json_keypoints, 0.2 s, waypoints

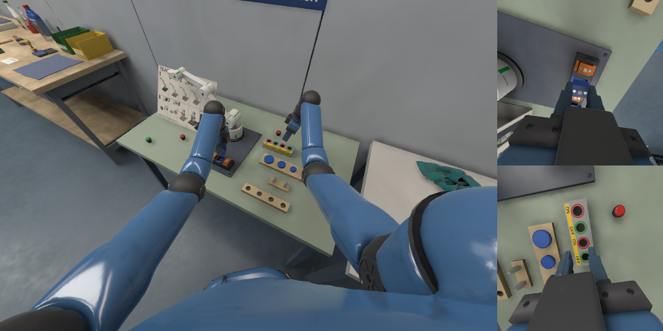R 703 -324 897, 16 20 -97, 78 -63 0, 31. L 676 6 885, 0 0 -100, -84 55 0, 29. Base. Camera 104 -14 1507, 59 -11 -80, -19 -98 0
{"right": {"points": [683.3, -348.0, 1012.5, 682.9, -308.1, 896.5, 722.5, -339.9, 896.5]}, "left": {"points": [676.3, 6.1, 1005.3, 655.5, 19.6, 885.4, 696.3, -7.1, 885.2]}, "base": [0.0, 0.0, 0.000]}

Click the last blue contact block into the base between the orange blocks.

{"right": {"points": [682.3, -347.0, 1012.6, 682.5, -307.3, 896.5, 721.8, -339.5, 896.7]}, "left": {"points": [681.7, 17.4, 1003.2, 673.9, 23.7, 883.2, 689.6, 11.3, 883.2]}, "base": [-0.4, 0.1, 0.000]}
